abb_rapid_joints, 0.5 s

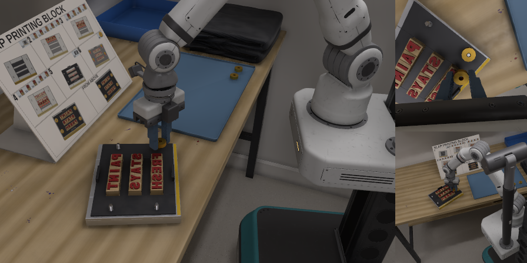R joints -28 29 106 0 45 -113, 516 239 75, 0 -1 -100, -63 -78 1, 26. Torso joints 434. Camera 397 988 655, 4 -81 -59, -100 -8 5
MoveAbsJ [-27.8,29.3,106.1,-0.4,44.9,-113.2], vmax, fine, tool0;
g_MoveTo 26.4;
Set_torso [434.0];

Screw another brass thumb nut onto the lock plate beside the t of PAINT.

MoveAbsJ [-36.4,44.1,79.2,-0.3,56.7,-153.9], vmax, fine, tool0;
g_MoveTo 20.4;
